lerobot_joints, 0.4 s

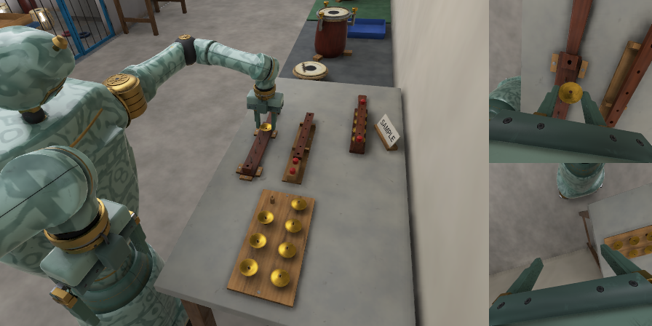R joints 141 45 -99 116 -97 117 -149, 411 -182 272, 0 0 -100, 0 100 0, 110. L joints 102 93 -92 106 123 -107 -38, 399 516 69, 0 1 -100, 100 7 0, 43. Torso joints 233. Base. Camera 706 -316 713, -32 66 -68, 92 37 -7
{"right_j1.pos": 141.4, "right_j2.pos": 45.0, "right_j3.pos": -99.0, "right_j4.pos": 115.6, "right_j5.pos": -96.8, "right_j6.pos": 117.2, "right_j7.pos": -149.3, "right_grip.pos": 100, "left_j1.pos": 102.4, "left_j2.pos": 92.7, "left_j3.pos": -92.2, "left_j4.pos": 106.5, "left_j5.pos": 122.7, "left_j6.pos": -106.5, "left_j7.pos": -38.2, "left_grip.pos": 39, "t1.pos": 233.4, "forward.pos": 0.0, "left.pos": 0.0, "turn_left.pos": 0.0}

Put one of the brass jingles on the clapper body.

{"right_j1.pos": 141.4, "right_j2.pos": 45.0, "right_j3.pos": -99.0, "right_j4.pos": 115.7, "right_j5.pos": -96.8, "right_j6.pos": 117.2, "right_j7.pos": -149.3, "right_grip.pos": 100, "left_j1.pos": 102.1, "left_j2.pos": 95.5, "left_j3.pos": -91.8, "left_j4.pos": 107.3, "left_j5.pos": 122.8, "left_j6.pos": -106.7, "left_j7.pos": -40.7, "left_grip.pos": 30, "t1.pos": 233.4, "forward.pos": 0.0, "left.pos": 0.1, "turn_left.pos": 0.0}
